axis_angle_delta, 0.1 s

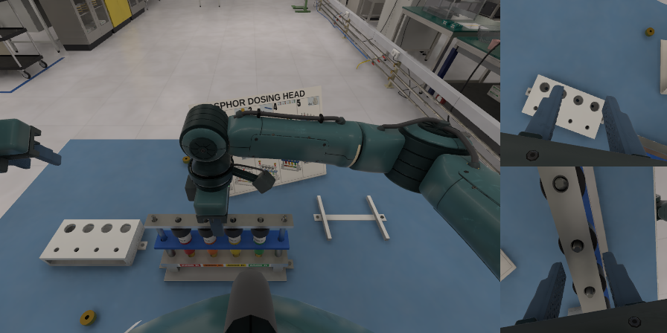R 368 61 210, 0 0 -100, -100 0 0, 42. L 435 400 305, 50 8 -86, 17 -99 0, 44. Base. Head 0 45. Camera 111 0 609, 71 0 -70, 0 -100 0

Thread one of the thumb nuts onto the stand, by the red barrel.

right position: -0.1 0.0 0.1; rotation: 0.62 0.49 0.62 0.2; gripper: 4.4
left position: 0.0 0.0 0.0
base: 0.0 0.0 0.0
